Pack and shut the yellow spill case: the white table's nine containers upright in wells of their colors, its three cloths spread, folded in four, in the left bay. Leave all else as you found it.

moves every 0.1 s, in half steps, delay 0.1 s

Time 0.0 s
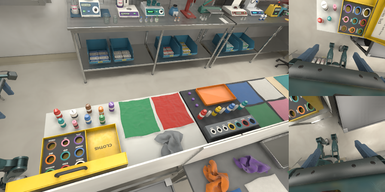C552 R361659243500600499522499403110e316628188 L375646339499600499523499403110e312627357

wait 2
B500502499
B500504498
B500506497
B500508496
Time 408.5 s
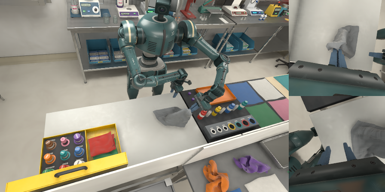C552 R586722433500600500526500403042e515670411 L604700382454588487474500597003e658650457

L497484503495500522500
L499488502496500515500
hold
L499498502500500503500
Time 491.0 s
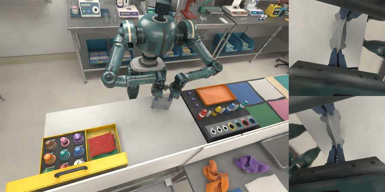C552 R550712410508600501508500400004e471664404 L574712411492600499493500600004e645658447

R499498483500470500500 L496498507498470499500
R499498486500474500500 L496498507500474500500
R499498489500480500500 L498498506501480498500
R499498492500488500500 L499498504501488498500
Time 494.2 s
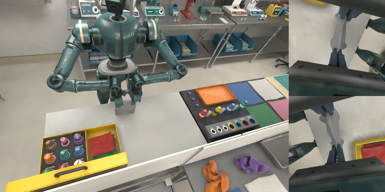C552 R483712390508600503531500405004e406661387 L506711397493600497470500595004e580660431

B499463500
B499464500
B499465500
B499467499
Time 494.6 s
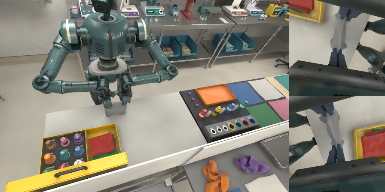C552 R469712387508600503531500405004e390661383 L493711393493600497470500595004e564660428

B499469499
B499471500
B499473500
B500475500
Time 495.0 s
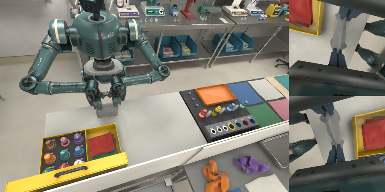C552 R454712383508600503531500405004e377661380 L478711390493600498470500595004e550660424

B500477500
B500480500
B499483500
B499486500
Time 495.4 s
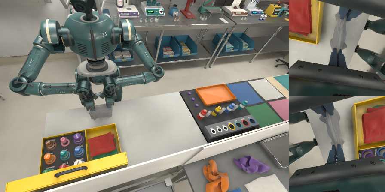C552 R445712381508600503531500405004e367661378 L468711387493600498470500595004e541660422

B499489500
B500492500
B500494500
hold
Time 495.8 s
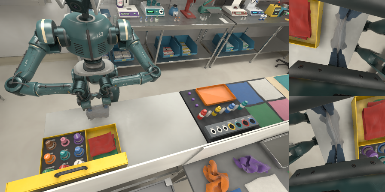C552 R441712380508600503531500405004e362661377 L464711386493600497470500595004e536660421

hold
hold
hold
hold
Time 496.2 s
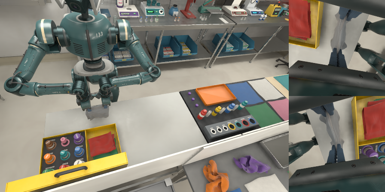C552 R440712380508600503531500405004e361661377 L464711386493600497470500595004e535660420

R500500500 L500500500
hold
hold
hold
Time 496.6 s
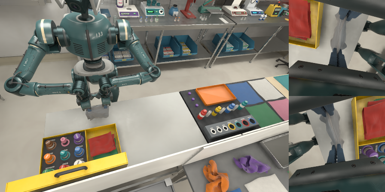C552 R441712380508600503531500405004e361661377 L464711386493600498470500595004e535660420

hold
hold
hold
R508506472 L509506474
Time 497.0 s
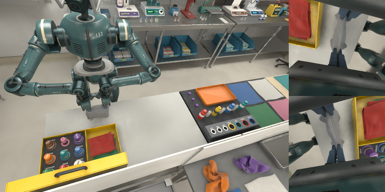C552 R440712380508600503531500405004e361661377 L464711386493600498470500595004e535660420

R518514445 L517514446
R523516433500498500500 L522516434500498500500
R523516436 L523516436500498500500
R520516439 L520516439
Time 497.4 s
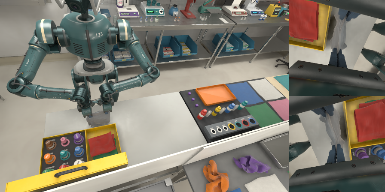C552 R444714368508600503531501405004e365661376 L467714375493600498469500595004e533660419

R521516442500498500500 L519516440
R518516445 L517516446
R517516449 L516516450
R516516453 L514516452
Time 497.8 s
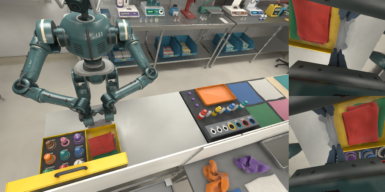C552 R448718357508600504532501405004e371661375 L471717364493600498469500595004e530660417

R515516455 L514516452
R513516456498500499500 L512514455
R512516461496500499500 L511514459497498500500
R513514463496500499500 L510514464496498499500
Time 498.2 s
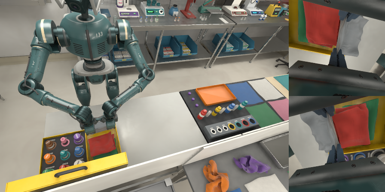C552 R451721346508600503532500405004e378661375 L475721353493600498469500595004e525660414

R513514466496500499500 L510514467496500499500
R512514468496500499500 L509514468496500499500
R509516471496500499500 L510514469496500499500
R508516475494500498500 L506516474493500499500
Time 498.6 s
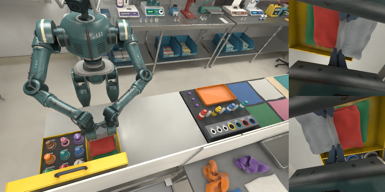C552 R454724339509600500532497405004e383661375 L477724346494600495469503595004e521660412

R506516481494500498500 L507516480
R507516482494498498500 L504516483496500499500
R506516484496498499500 L504516483494500498500
R504514485496500499500 L504516485494498498500
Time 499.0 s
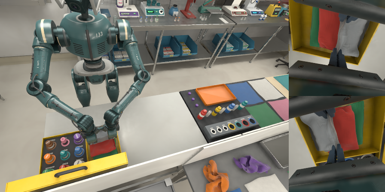C552 R455727335510599497532494405004e386662376 L478727342494599491469507595004e518661411

R503514487496500499500 L505514488496498499500
R505514488496500499500 L502514488497500500500
R503514490496500499500 L501514490497500500500
R502512491496500499500 L502512491496500499500
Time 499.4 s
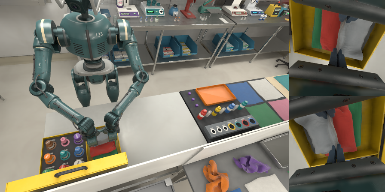C552 R456731332511599493532490406004e389663376 L479731339495599488469510595004e516662410

R501512493 L502510491496500499500
R501508496 L502508494
hold
hold
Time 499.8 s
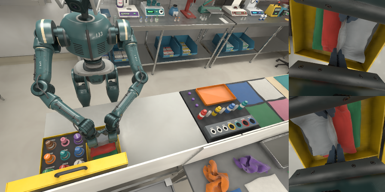C552 R456733330511599492532489406004e390664377 L480733337496599486469512594004e515663410

hold
R500498500500500500510 L500498500500500500510
R500496500500500500516 L500496500500500500517
R501496496 L500494497
R502496494498500499511 L502494494500500500510
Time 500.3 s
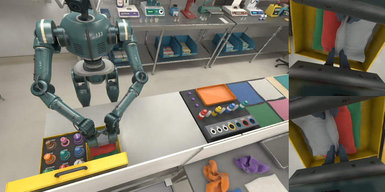C552 R456733330511599492532489406019e390664377 L480732337496599486469512594020e515663410

R504494493 L502496491
R502494488497500500500 L502496488497500500500
R503496484496500499500 L503494484493500499500
R506496481493500499500 L506494481493500499500e500490494
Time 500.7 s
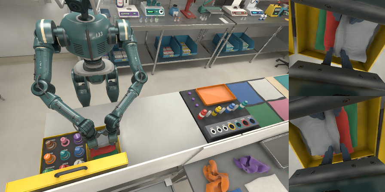C552 R457731328511599490532487406026e391663377 L480731335496599485469513594026e515662410

R505492478491500498500 L505494478494500498500
R505490478491500498500 L505492478493500496500
R504486480491500498500e502486494 L504486480491500498500
R506480484494500498500 L504480483493500499500
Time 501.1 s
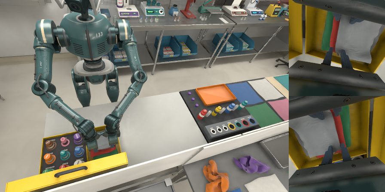C552 R458730324513598485532481407026e392662376 L481730331498598479470519593026e514661409

R503472487496500499500 L503472487496500499500
R502466491498500499506 L504466493498500499506
R499458502503500500500 L502460504503500500500
R496454515506500502518 L497456516506498502514
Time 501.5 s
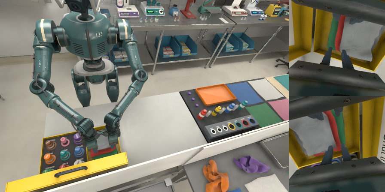C552 R459724321514597482531478408026e392659375 L482724328498597477470522593030e515658408

R489452525510500503500 L495452527510500503500
R484456534513500503515 L497454537513500503515
R482464534512500505500 L499462538512500502500
R485470530510500503500 L500472534510500501500
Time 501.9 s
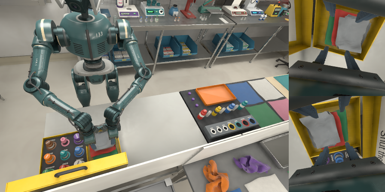C552 R456713327512599490532486406056e387655373 L481713335496599484469514594056e519654409

R491484516 L500484521507500501500
R496496505
hold
hold
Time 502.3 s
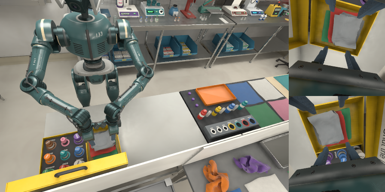C552 R455710330511599493532490406056e384654372 L481710339496599488469510594056e522653410

R497484497497500500492 L505490507499502502500
R492464494492502501500 L511476518500504503500
R486442488486504501492 L519462527500506503500
R485428487483504501492e472462490 L524456536499506502500
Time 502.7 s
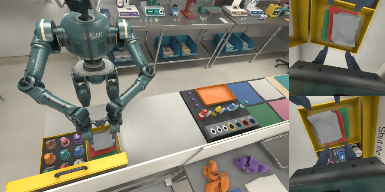C552 R454707330510599490531487406048e383652372 L482708340495599488470510595056e525652411

R483422483482504500500 L530458541499506502500e554482530
R484422479482504500492 L534468547500506503500e554480532
R486424470482502500500 L535478551502504507500e554492541
R490426463479502498496 L536486554504502511500
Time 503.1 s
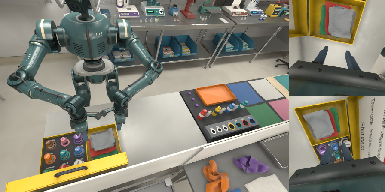C552 R450689325509596475528473408032e377644370 L489699350492599487475511596056e536649417

R493426455475502495500 L537492555504502514500
R495430451472502492500 L537496555502500513500
R496432446472500492500 L537500555504500511500
R496432446472500492500 L537498555502500510500
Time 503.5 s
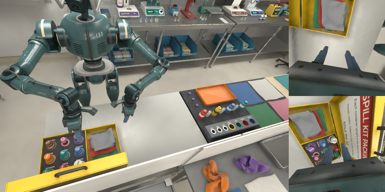C552 R448673316513589457526455414028e374638369 L497697362483598489474507596056e547650429

R496436446472500492500 L537498555502500510500
R498442446474500491500 L537496555501502511500
R499450442477500493500 L537498555502502513500
R502458436480500493500 L539498556504500511500
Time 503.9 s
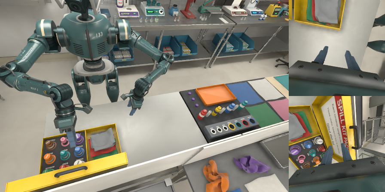C552 R448661305518580443523440423028e372634369 L504696373476597489475505597056e556650442

R505474429484500494500 L538498554502500510500
R508488426485500496500 L537496552502500510500
R509498440488500498500 L528498542502500510500
R506502458493500499500 L519498527
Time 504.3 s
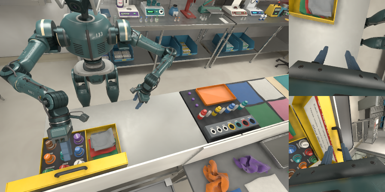C552 R449654289521570432520429433028e377632369 L514696386468594491474501597056e562648457

R502502479 L508500512
R500500494498500499500 L502500504
R500500500
hold
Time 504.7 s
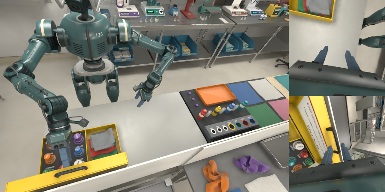C552 R449654285521569430520427434028e381632369 L515695388467594491475500597056e564647462

hold
R503504497
R502506494
R502508491
R502508491
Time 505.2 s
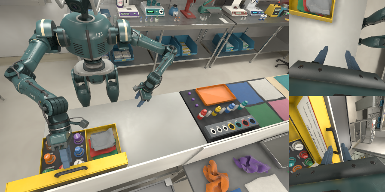C552 R450655284521569430520427434028e381632369 L515695388467594491474500597056e564647462

R505506491
R505506491
R502506491
R501508493
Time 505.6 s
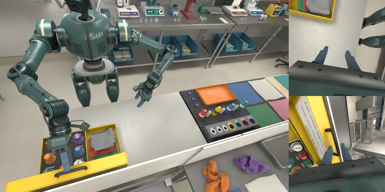C552 R450657282521569430520427434028e384633369 L515695388467594491474500597056e564647462

R502508491
R504508493
R504508493500500500493
R502508491
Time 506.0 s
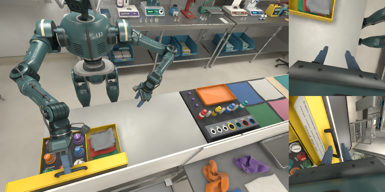C552 R451658280521569430520427434028e386633369 L515695388467594491474500597056e564647462

R502508491
R504508493
R501508493500500500496
R501508493
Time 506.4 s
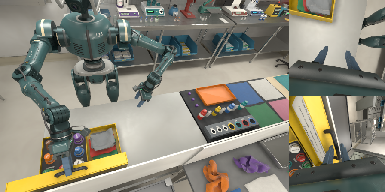C552 R452660278521569430520427434017e388634370 L515695388467594491474500597056e564647462

R501508493
R504508493
R504506495
R501504498
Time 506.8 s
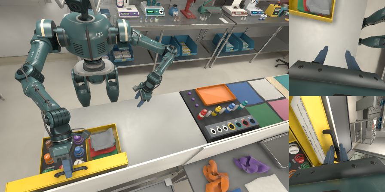C552 R452662277521569430520427434017e390634370 L515695388467594491474500597056e564647462

hold
hold
hold
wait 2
R504502493498500499500
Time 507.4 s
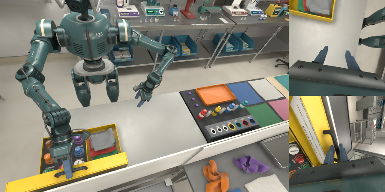C552 R452662277521569430520427434017e390635370 L515695388467594491474500597056e564647462

R507502485
R512504476498498499500
R515504470
R516502466497500497500
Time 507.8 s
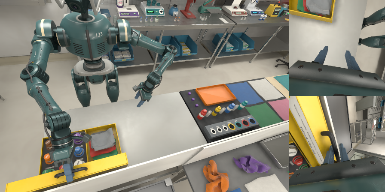C552 R453663273522568430520427435018e395634371 L515695389467594491474500597056e564647462

R512504473496500499500e592474534
R507502485e562482526
Re527490512
hold
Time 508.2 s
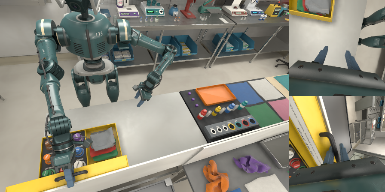C552 R454664270521567429519426435019e411630376 L515695389467594491474501597056e564647462

hold
hold
R504494493e468510486
R501494498e437518473
R500492503
